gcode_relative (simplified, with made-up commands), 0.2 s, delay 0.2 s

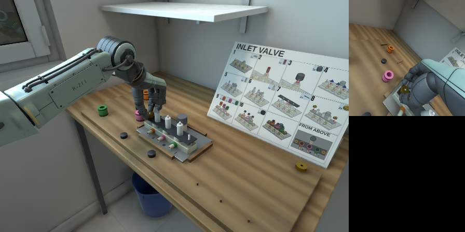R 458 -330 89, 1 -2 -100, 81 -59 2, 24, tips 21 34 149, 31 78 150, 8 78 150, -13 50 70. Base. Camera -176 -351 448, 85 -8 -52, -11 -99 -2

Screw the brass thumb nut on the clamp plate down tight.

G91 G1 X0.0 Y-0.5 Z-0.2 A0.2 B0.0 C13.6 S17.4
M100 (thumb) -1.5 4.3 0.0
M100 (index) 0.0 -3.3 0.0
M100 (middle) 0.0 -4.8 0.0
M100 (ring) 0.0 0.3 1.9
